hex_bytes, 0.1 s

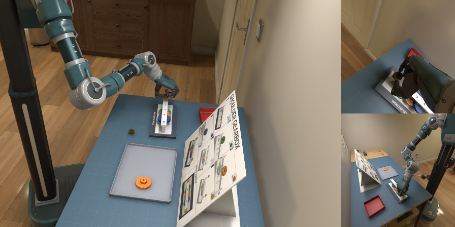R 30 738 1197, 0 100 1, 98 0 20, 17, tips 17 25 106, 17 69 108, 7 44 74, -10 40 66, -21 39 59. Base. Camera 801, 4 57 82, 100 -7 0

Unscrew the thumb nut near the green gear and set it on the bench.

7FC7FB7FD8057FFA80D22800800800800800800800800800800800800800800800800800800
